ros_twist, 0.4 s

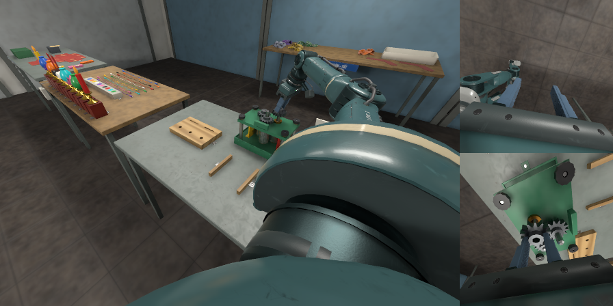R 353 -766 1018, 29 -4 -96, 15 99 0, 29. L 299 381 1149, 0 1 -100, 100 2 0, 60. Base. Head -52 41. Camera 82 -66 1381, 47 -59 -66, -78 -62 0

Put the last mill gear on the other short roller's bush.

right_twist: {linear: {x: -0.001, y: 0.000, z: -0.024}, angular: {x: 0.02, y: 0.02, z: 0.00}}
right_gripper: {position: 0.000}
left_twist: {linear: {x: 0.000, y: 0.000, z: 0.000}, angular: {x: 0.00, y: 0.00, z: 0.00}}
left_gripper: {position: 0.060}
cmd_vel: {linear: {x: 0.000, y: 0.000}, angular: {z: 0.000}}
head: {pan: 0.00, tilt: 0.00}
